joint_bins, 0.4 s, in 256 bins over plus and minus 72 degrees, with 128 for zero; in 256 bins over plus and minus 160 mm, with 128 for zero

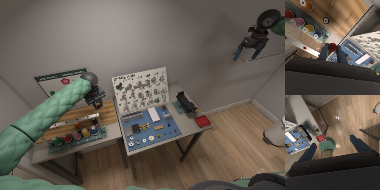R joints 86 58 -79 106 -90 98 -132, 755 -341 1290, 0 0 -100, 0 -100 0, 110. L joints 50 76 -60 105 78 -83 62, 675 561 1072, 1 0 -100, 55 -83 0, 27. Torso joints 895. Base. Camera 125 361 1722, 68 -9 -73, -13 -99 0

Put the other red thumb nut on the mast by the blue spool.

128 128 128 128 128 128 128 255 124 139 131 139 132 130 172 0 128 128 128 128
